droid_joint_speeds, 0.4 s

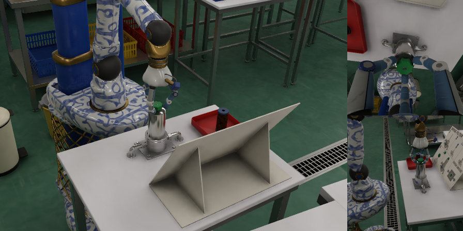R joints 6 3 -7 103 0 74 114, 423 -82 174, -1 0 -100, -60 -80 1, 43, tips 0 -30 146, 25 14 146, -26 15 146. Torso joints 436. Camera 1206 -857 887, -56 61 -56, 72 69 4

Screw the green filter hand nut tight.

[0.06, 0.00, 0.06, 0.00, 0.00, 0.00, -2.20, 0.67, 0.000, -0.002, 0.000, 0.003, 0.003, 0.000, -0.001, 0.002, 0.000, 0.000]
